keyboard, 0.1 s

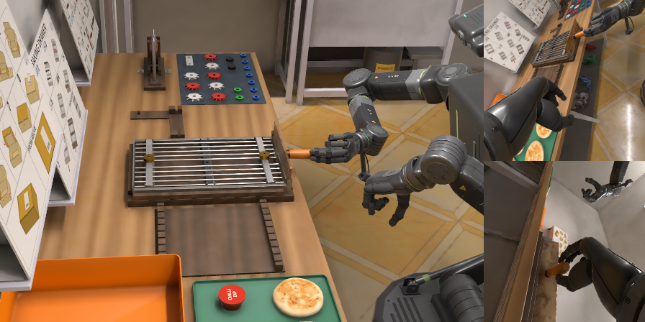R 236 925 1487, -99 0 -12, 11 -36 -93, 21, tips 14 26 124, 24 62 125, 6 61 126, -10 41 66, -21 39 59. L 335 832 1107, 0 100 0, 73 0 -69, 21, tips 15 -21 124, 15 -72 126, 6 -44 74, -10 -40 66, -21 -39 60. Base. Camera 1803, 3 54 84, 100 -5 0

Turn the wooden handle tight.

R> f1 k12 l2 x17 thumb 1 5 -2 index 0 -3 0 middle 0 -1 -2 ring 0 0 -2 little 0 0 -2
